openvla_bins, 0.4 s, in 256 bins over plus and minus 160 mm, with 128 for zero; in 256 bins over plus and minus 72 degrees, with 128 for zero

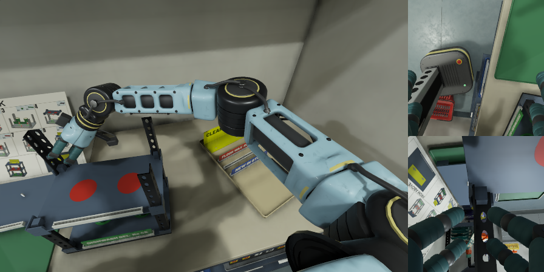R -385 44 515, -72 59 37, 17 67 -73, 22, tips 19 -19 131, 19 19 131, -19 19 131, -19 -18 131. L -490 314 223, 8 69 72, -38 -64 66, 112, tips 19 67 131, 19 -66 131, -19 -66 131, -19 66 131. Base. Head -32 44. Camera 1486, 0 -72 -70

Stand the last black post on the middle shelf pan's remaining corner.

166 81 91 129 134 127 48 128 128 128 128 128 128 128 128 128 128 128 128 128 128 128 128 128 128 255 128 128 128 128 128 128 128 128 128 128 128 128 128 128 128 128 128
